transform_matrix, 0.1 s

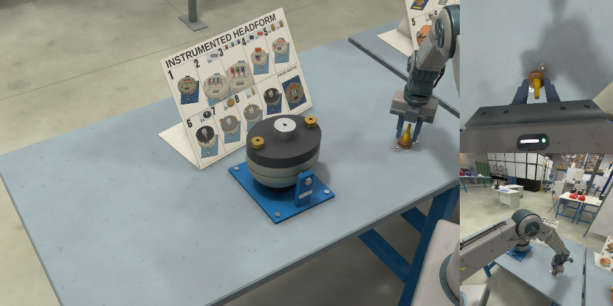R 301 -550 34, 0 0 -100, -100 -3 0, 32. Base. Camera 201 786 1079, 32 -68 -66, -90 -43 1
matrix: 0.034 -0.999 -0.003 0.301 -0.999 -0.034 -0.002 -0.550 0.002 0.003 -1.000 0.034; gripper: 0.032
base: 0.000 0.000 0.000

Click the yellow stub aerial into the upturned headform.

matrix: 0.034 -0.999 -0.001 0.301 -0.999 -0.034 -0.005 -0.551 0.005 0.001 -1.000 0.035; gripper: 0.000
